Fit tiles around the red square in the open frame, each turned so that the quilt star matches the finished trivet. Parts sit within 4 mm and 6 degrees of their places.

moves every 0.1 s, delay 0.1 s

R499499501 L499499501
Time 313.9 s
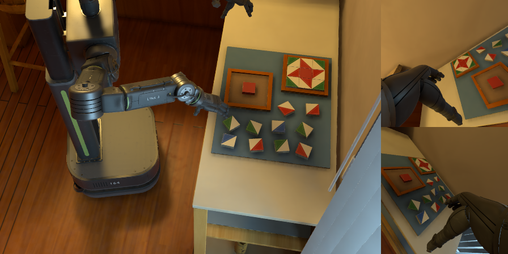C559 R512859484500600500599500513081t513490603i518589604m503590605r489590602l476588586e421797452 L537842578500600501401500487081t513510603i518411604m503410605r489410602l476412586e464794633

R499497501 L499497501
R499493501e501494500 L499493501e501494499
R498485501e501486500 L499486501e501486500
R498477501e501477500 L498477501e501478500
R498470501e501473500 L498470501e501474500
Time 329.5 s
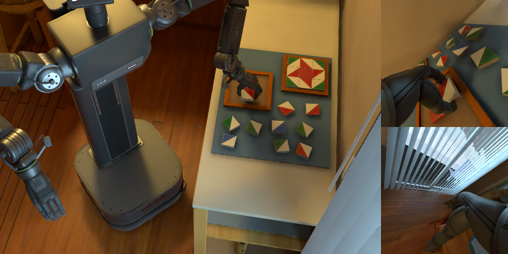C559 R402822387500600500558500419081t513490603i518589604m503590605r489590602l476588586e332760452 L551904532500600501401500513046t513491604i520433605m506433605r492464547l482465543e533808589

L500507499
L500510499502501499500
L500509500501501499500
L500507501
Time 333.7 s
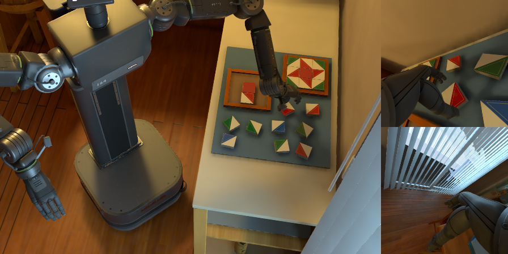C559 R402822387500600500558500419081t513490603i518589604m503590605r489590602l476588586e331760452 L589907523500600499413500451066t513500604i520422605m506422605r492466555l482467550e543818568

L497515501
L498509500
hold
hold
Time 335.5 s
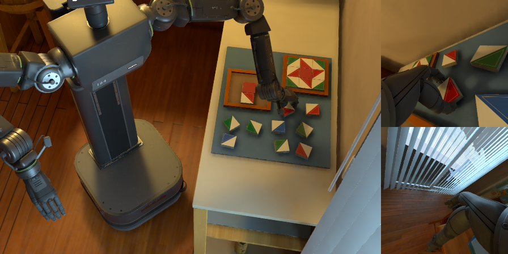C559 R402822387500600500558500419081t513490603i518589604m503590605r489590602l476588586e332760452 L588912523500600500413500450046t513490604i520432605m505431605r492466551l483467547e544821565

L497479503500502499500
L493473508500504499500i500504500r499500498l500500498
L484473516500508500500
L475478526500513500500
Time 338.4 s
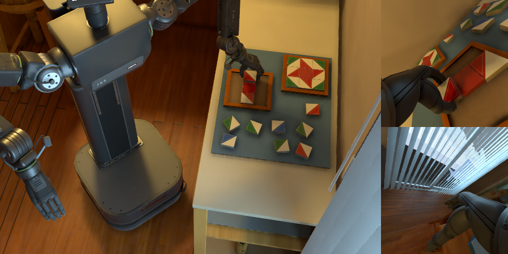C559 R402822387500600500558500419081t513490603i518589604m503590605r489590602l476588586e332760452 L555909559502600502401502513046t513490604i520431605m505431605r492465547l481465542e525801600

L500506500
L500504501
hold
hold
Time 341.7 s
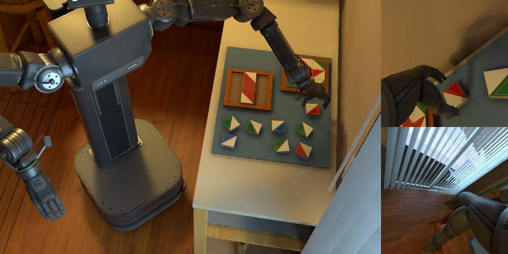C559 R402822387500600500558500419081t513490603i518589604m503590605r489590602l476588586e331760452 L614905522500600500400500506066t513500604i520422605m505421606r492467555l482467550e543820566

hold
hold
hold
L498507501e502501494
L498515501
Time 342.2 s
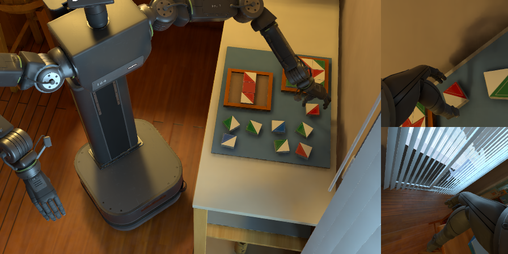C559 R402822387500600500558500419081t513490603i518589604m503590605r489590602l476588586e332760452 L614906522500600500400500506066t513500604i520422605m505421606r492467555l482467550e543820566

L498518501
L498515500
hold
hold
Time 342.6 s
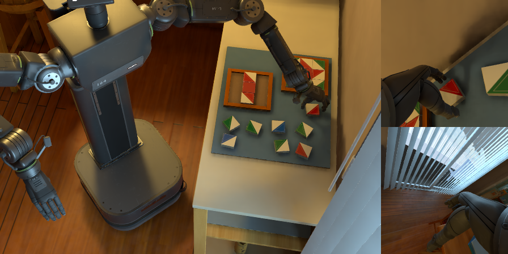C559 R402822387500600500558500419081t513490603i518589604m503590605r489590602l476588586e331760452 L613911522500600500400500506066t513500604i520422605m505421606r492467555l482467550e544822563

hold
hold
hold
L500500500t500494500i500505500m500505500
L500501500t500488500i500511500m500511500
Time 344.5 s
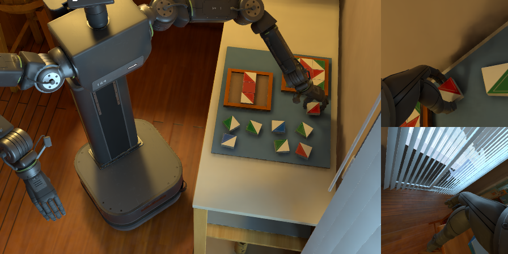C559 R402822387500600500558500419081t513490603i518589604m503590605r489590602l476588586e331760452 L613909522500600500400500506046t513490605i520431605m506431605r492467550l482467545e544821564

L469474510500501500500
L456480515
L443489520500502501500m499504500r500499499l500499499
L434495523500502501500
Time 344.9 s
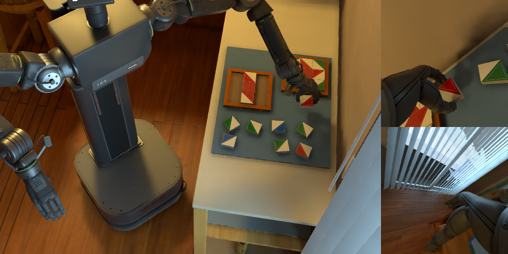C559 R402822387500600500558500419081t513490603i518589604m503590605r489590602l476588586e331760452 L604901525501600500400501506046t513490604i520431605m506431605r492467549l482466544e541815574

L428499525500503501500
L426499525
L425500525499502501500t501491499m500505499r499499500
L425500525499502501500e480482528
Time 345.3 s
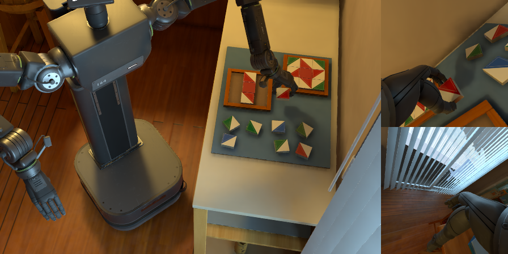C559 R402822387500600500558500419081t513490603i518589604m503590605r489590602l476588586e332760452 L581900533501600500400501509046t512490604i520431605m505431606r492466548l482465543e535808587

L425501526500502501500e480484525
L426501526500502501500
L430503524500502501500r500499499
L437505522
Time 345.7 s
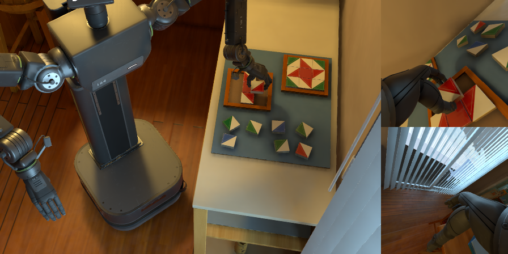C559 R402822387500600500558500419081t513490603i518589604m503590605r489590602l476588586e332760452 L557901542501600500401501511046t513490604i520431605m505431605r491465548l482465543e529803595

L450506517
L464505513500501501500
L479504508
L489502504
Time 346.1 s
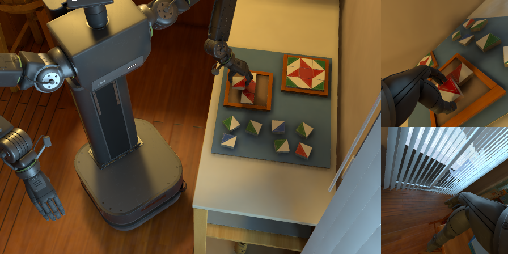C559 R402822387500600500558500419081t513490603i518589604m503590605r489590602l476588586e332760452 L541902547501600500401501513046t513490604i520431605m505431605r491464547l482465543e527801598

hold
L498500501500500501500
hold
L499499501
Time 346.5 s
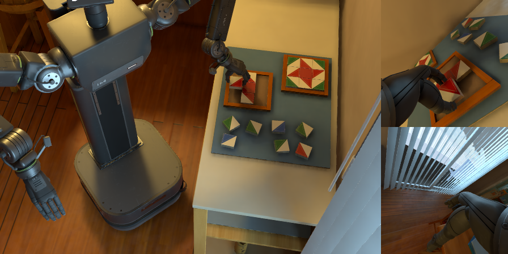C559 R402822387500600500558500419081t513490603i518589604m503590605r489590602l476588586e332760452 L540903548500600500401500513046t513490604i520431605m505431605r491464547l482465543e527801598

hold
hold
L500504500501500498500
L500508500502501497500
L499511500t499491499r500499500
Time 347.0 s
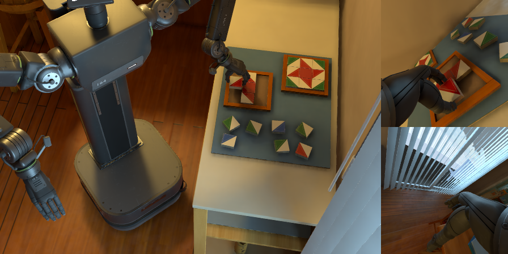C559 R402822387500600500558500419081t513490603i518589604m503590605r489590602l476588586e332760452 L540903548501600500401501513046t513490604i520431605m505431605r491464547l482465543e527801597

L500511500501501498500
L500508500
L501505500500500499500
L500503501500500497500
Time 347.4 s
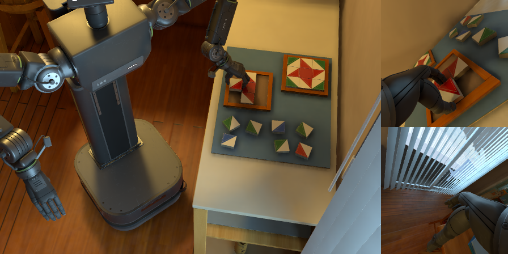C559 R402822387500600500558500419081t513490603i518589604m503590605r489590602l476588586e332760452 L540907548503600501401503514046t512490604i520431605m505431605r491464547l482465543e529804595

L499502501499500495500
L497502501499500491500
L497503501499500489500
L497502501499500491500
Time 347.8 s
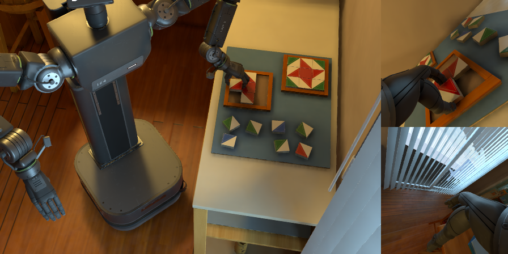C559 R402822387500600500558500419081t513490603i518589604m503590605r489590602l476588586e332760452 L540908548510600501401510514046t512490604i520431605m505431605r491464547l482465543e531806593

hold
hold
Lt501491499
hold
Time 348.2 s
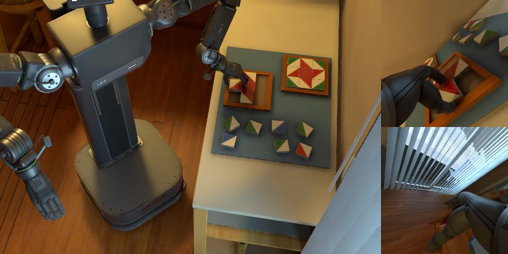C559 R402822387500600500558500419081t513490603i518589604m503590605r489590602l476588586e332760452 L540908548516599500402516514046t512490604i520431605m505431605r491464547l482465543e532809591

hold
hold
hold
hold
L500500500t501495500i500502500m500502500
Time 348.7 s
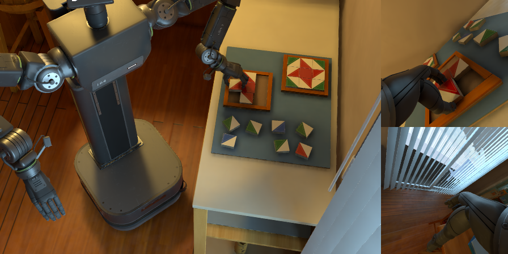C559 R402822387500600500558500419081t513490603i518589604m503590605r489590602l476588586e332760452 L540908548516599500402515514046t512490604i520431605m505431605r491464547l482465543e532809591

L500499500t499500500i500501500m500501500
L500498500t500501500i500499500m500499500
L499496500t500502500i500498500m500498500
L499492500t500502500i500497500m500497500
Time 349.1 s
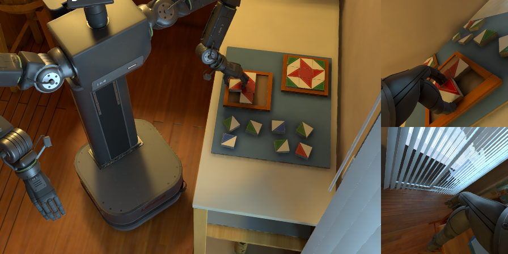C559 R402822387500600500558500419081t513490603i518589604m503590605r489590602l476588586e332760452 L540908548516599500402515514048t512491604i520431605m505430606r491464547l482465543e532809591

L500488500t500503500i500497500m500497500
L505486495t500508500i500492500m500492500r500500503l500501501
L511486488500501500500r500502505l500502505
L521489476500503501500t501506500r500503505l500501503
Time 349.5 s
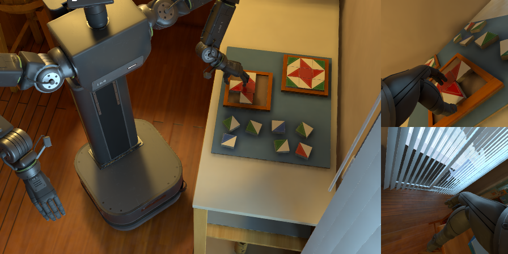C559 R402822387500600500558500419081t513490603i518589604m503590605r489590602l476588586e332760452 L540905547516599500402516514055t512494604i520427605m505426606r491464547l482465543e531807593

L530492465500505502500r500502504l501501505
L540496454500506503500r500500503
L546497447500507503500l501501503
L550498443500507503500r500500502
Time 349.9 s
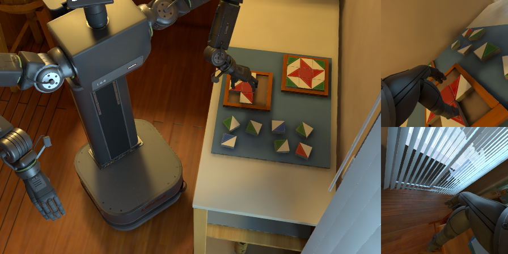C559 R402822387500600500558500419081t513490603i518589604m503590605r489590602l476588586e332760452 L549902537514599500403513518066t512500604i520421605m505421606r492466553l482467548e532807592

L551498441500508503500l500500501
L551498440500508504500l500500501
L551498440500508504500
L551498440500507503500e519515458
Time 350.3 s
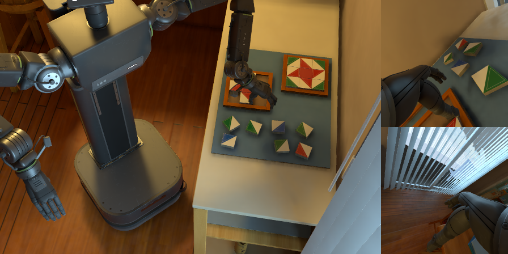C559 R402822387500600500558500419081t513490603i518589604m503590605r489590602l476588586e332760452 L565902518509600500404509526067t513500604i520421605m505421606r492466555l482467550e537812583

L551498440500507503500e519514451
L551499440500507503500e517512448
L551501441500508503500e515513442
L548504445499507502500e511513442
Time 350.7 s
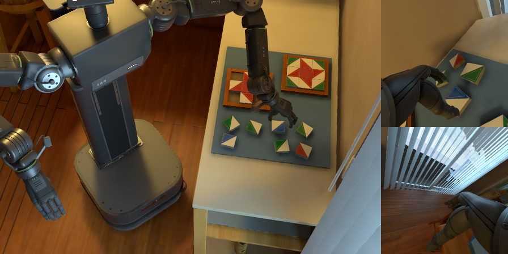C559 R402822387500600500558500419081t513490603i518589604m503590605r489590602l476588586e332760452 L582902498504600500406504534067t513500604i520421605m505421606r492466555l482467550e543817568

L544507450499506502500
L534509461499505501500
L525509472
L514507484500502500500
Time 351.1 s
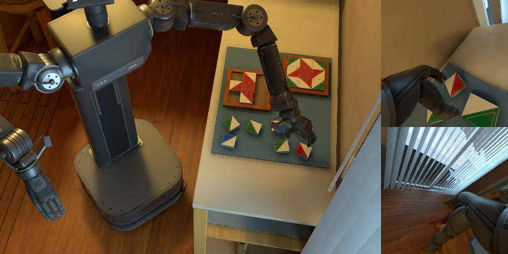C559 R402822387500600500558500419081t513490603i518589604m503590605r489590602l476588586e331760452 L596904481500600499409500541067t513500604i520421605m505421606r492466555l482467550e546821549

L507504493
hold
hold
L500500501
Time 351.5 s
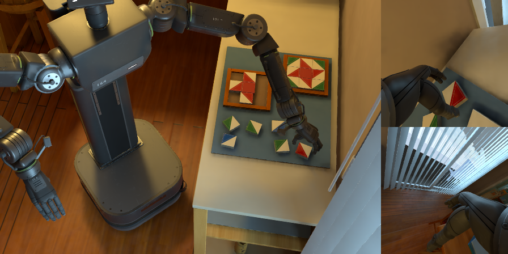C559 R402822387500600500558500419081t513490603i518589604m503590605r489590602l476588586e331760452 L600906476499600500410500543067t513500604i520421605m505421606r492466555l482467550e546823543

hold
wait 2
L499508500
L499516500501500499500
L499520500
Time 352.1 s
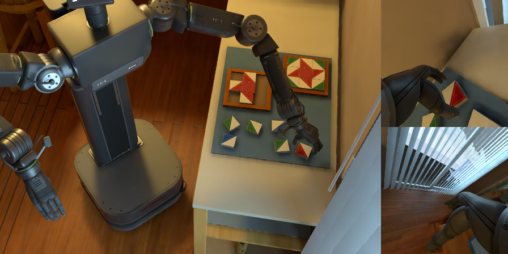C559 R402822387500600500558500419081t513490603i518589604m503590605r489590602l476588586e331760452 L600907476500600500410500543067t513500604i520421605m505421606r492466555l482467550e546824542

L499517501
hold
L499504501
hold
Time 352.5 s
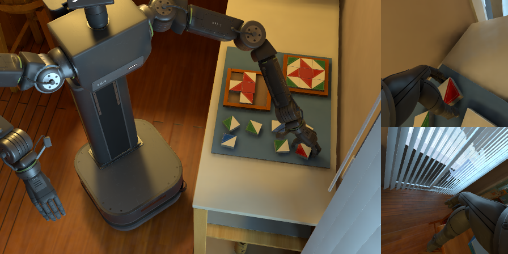C559 R402822387500600500558500419081t513490603i518589604m503590605r489590602l476588586e331760452 L600913476500600500410500543067t513500604i520421605m505421606r492466555l482467550e545827540

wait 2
Lt500493500i500505500m500505500
Lt500487500i500511500m500511500
Lt500487500i500512500m500512500
Lt500494500i500507500
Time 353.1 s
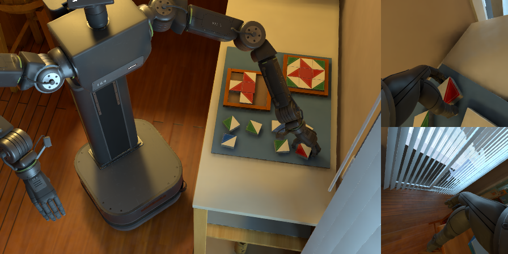C559 R402822387500600500558500419081t513490603i518589604m503590605r489590602l476588586e331760452 L600913476500600501410500543057t513495604i520426605m505425606r492466555l482467550e545827539

Lt500496500i499500500m500501499l500500499
Lt500491500i499502500m500501499r500500498l500500498
Ll501500498
Lt501490499i500504499m500504499r500500497l501500498
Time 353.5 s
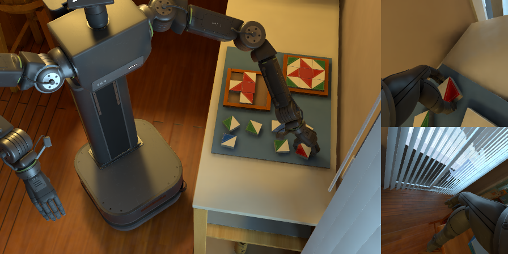C559 R402822387500600500558500419081t513490603i518589604m503590605r489590602l476588586e331760452 L600913476500600501410500543047t512490605i519430606m505430605r492466554l482467549e545827539

L500498501i500505499m500506499l501499498
L500497501r500500498
L499493501t500492499r500500498l500500498
L499487501
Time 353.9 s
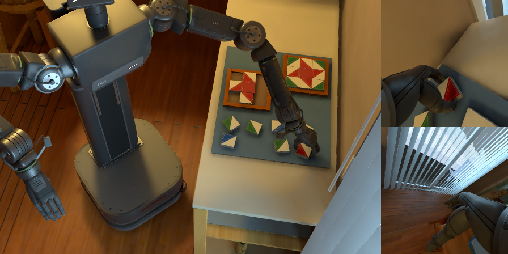C559 R402822387500600500558500419081t513490603i518589604m503590605r489590602l476588586e331760452 L600913476500600501410500543046t513489604i520431605m505431605r492466552l483467547e545827540

L497479504500501500500t500491499i500505500m500504499r500500498l500500498
L494473510500505500500
L488472521500511500500r500500498l500499498
L482477534499518500500e501476549
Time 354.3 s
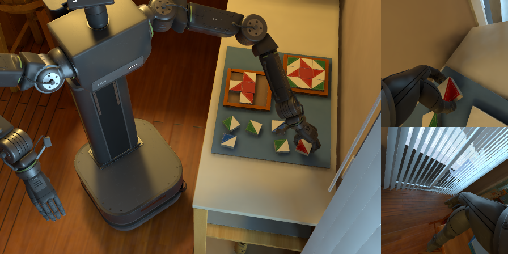C559 R402822387500600500558500419081t513490603i518589604m503590605r489590602l476588586e331760452 L599906478501600501411500545046t513489604i520431605m505431605r492466550l482467545e546824544

L475485546499524500500
L470492557500530501500m500504500r500499499l500499499
L467497561500532501500
L467499561500532501500
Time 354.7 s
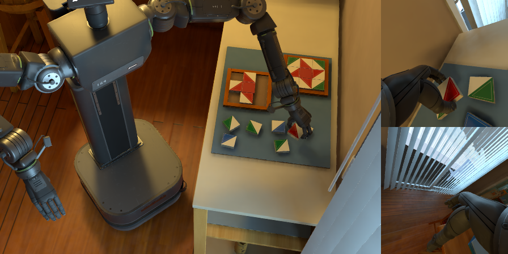C559 R402822387500600500558500419081t513490603i518589604m503590605r489590602l476588586e331760452 L592901493501600501427500568046t513489604i520431605m505430605r492466548l482466543e545817561

L468500558500531500500
L470500556500529500500r500499499
L472500554500528500500
L472499555500529500500
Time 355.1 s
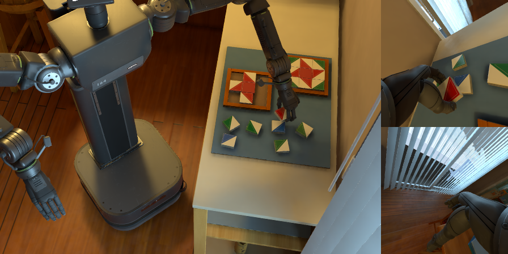C559 R402822387500600500558500419081t513490603i518589604m503590605r489590602l476588586e332760452 L582902512500600501454499589046t513489604i520431605m505430605r492465548l482465543e540811579

L470500559500532500500
L468501560499533500500
L469503558499532500500
L473504549499527500500e482499520
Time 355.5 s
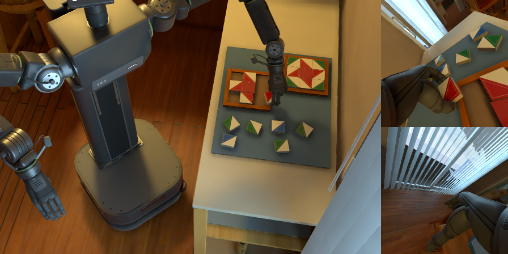C559 R402822387500600500558500419081t513490603i518589604m503590605r489590602l476588586e332760452 L572902531501600501488499599046t513489604i520431605m505430605r492465547l482465543e533808590

L480505538499521500500
L487505525499514501500
L492503515500508501500
hold
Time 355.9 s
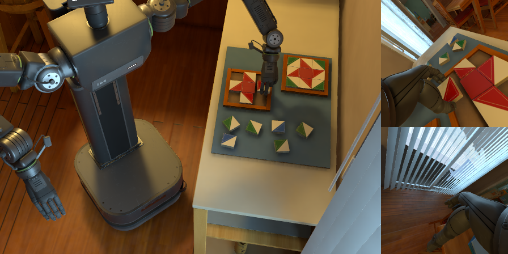C559 R402822387500600500558500419081t513490603i518589604m503590605r489590602l476588586e332760452 L566904543501600500511500599046t513489604i520431605m505430605r492465547l482465543e528808596

hold
hold
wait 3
L499504502500500499500
L498508503
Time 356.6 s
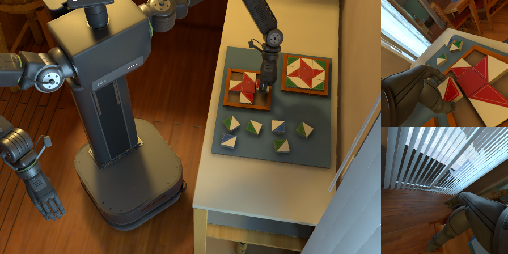C559 R402822387500600500558500419081t513490603i518589604m503590605r489590602l476588586e332760452 L565904544500600500513500599046t513489604i520431605m505430605r492465547l482465543e528808596

L498510502501501499500
L498509501
L498506501
L498505501500500499500
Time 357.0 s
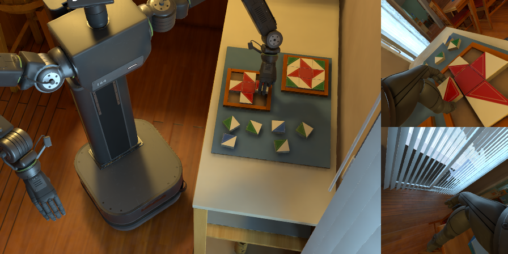C559 R402822387500600500558500419081t513490603i518589604m503590605r489590602l476588586e332760452 L565907545501600501514499599046t513489604i520431605m505430605r492465547l482465543e529809595

L498505501
L499507501
L500507500
L500506500
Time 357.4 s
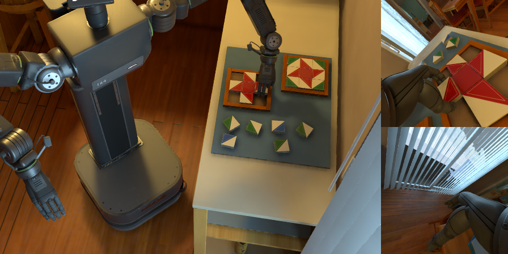C559 R402822387500600500558500419081t513490603i518589604m503590605r489590602l476588586e332760452 L565909545502600501514499599046t513489604i520431605m505430605r492465547l482465543e530809594

Lt502491499m499505499r499499500
hold
L499500501
hold
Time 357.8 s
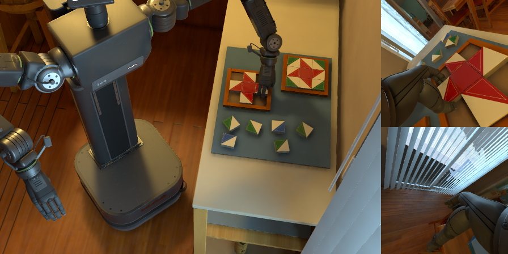C559 R402822387500600500558500419081t513490603i518589604m503590605r489590602l476588586e332760452 L565911545502600501514499599046t513489604i520431605m505431605r491464547l482465543e531810593

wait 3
Lt500495500i500502500m500502500
L499498500t500499500i500500501m500500501
L499497500t500501500i500499500m500499500
L499495500t500502500i500498500m500498500
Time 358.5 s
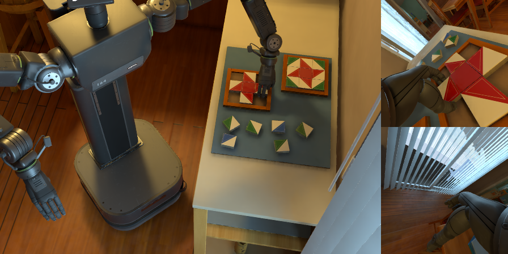C559 R402822387500600500558500419081t513490603i518589604m503590605r489590602l476588586e332760452 L565911545502600501514499599047t514490605i520430605m505430606r491464547l482465543e531810593

L499491500t500502500i500498499m500498499
L499487499t500503500i500497500m500497500
L503482495499497500500t500509500i500492500m500492500r500502502l500500502
L509479489499492500500t499508500i500494500m500493500r500502503l500501503
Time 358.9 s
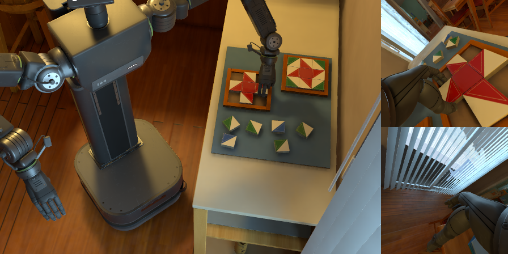C559 R402822387500600500558500419081t513490603i518589604m503590605r489590602l476588586e332760452 L565909544502600501514499599052t514492605i520428605m505428605r491464547l482465543e530809594

L517482479499486501500r500502506l500502505
L526487469500479501500
L534492459500473500500l500500503
L540496452500469500500r500500502l501500501
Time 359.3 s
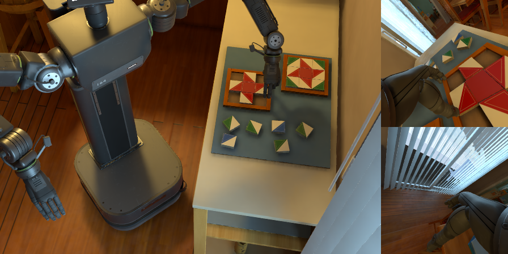C559 R402822387500600500558500419081t513490603i518589604m503590605r489590602l476588586e332760452 L570903539501600501500499600066t513500605i520422605m505421605r491466552l481467547e530808594

L542498448499466500500l501500501
L543500447499465500500r500500502l501500501
L542501446499466500500l500500501
L542501446499467499500l500500501
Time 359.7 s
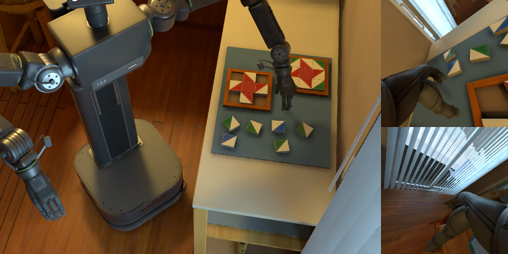C559 R402822387500600500558500419081t513490603i518589604m503590605r489590602l476588586e332760452 L583903523499600502464498593066t513500605i520422605m505421605r491466554l482467549e537810584

L541503449499468499500
L539505453499470499500
L532507463499476498500
L523508474500482498500
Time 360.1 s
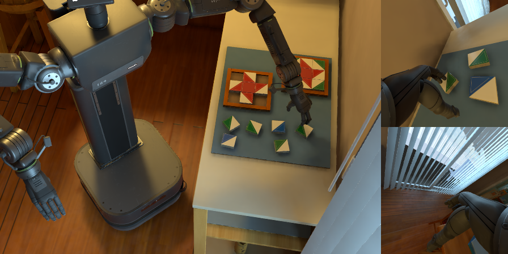C559 R402822387500600500558500419081t513490603i518589604m503590605r489590602l476588586e332760452 L596904506498600501433498574066t513500605i520422605m505421605r491466555l482467550e544814568

L514506485500489499500
L507503493500494499500
hold
hold
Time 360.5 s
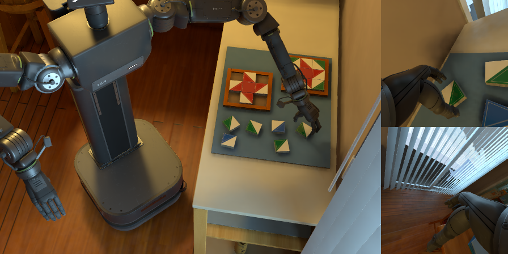C559 R402822387500600500558500419081t513490603i518589604m503590605r489590602l476588586e331760452 L602906499499600500422499562066t513500605i520422605m505421605r491466555l482467550e546817559

L500499500
hold
hold
hold
L500507501
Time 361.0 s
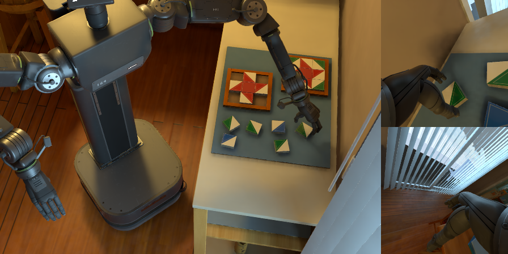C559 R402822387500600500558500419081t513490603i518589604m503590605r489590602l476588586e331760452 L603906498500600501421499562066t513500605i520422605m505421605r491466555l482467550e546817558

L500514501
L500517501
L500513501500499500500e501505489
L500507501
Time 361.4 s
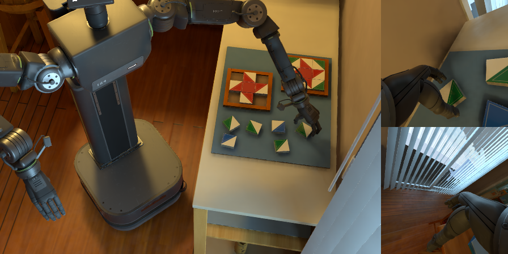C559 R402822387500600500558500419081t513490603i518589604m503590605r489590602l476588586e331760452 L603910498500600501422499562066t513500605i520422605m505421605r491466555l482467550e546819556

L499503501
hold
hold
hold
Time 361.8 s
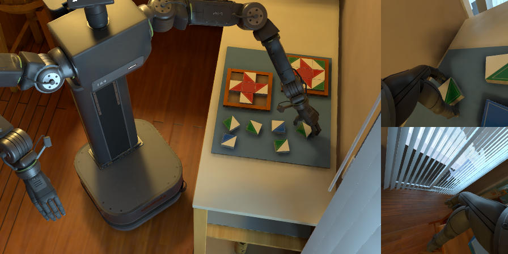C559 R402822387500600500558500419081t513490603i518589604m503590605r489590602l476588586e331760452 L603912498500600501421499561066t513500605i520422605m505421605r491466555l482467550e546820555

Lt500497500i500504500m500503500
Lt500492500i500510500m500508500
Lt500488500i500513500m500512500
Lt500488500i500511500m501512500
Lt500495500i500502500m501505500
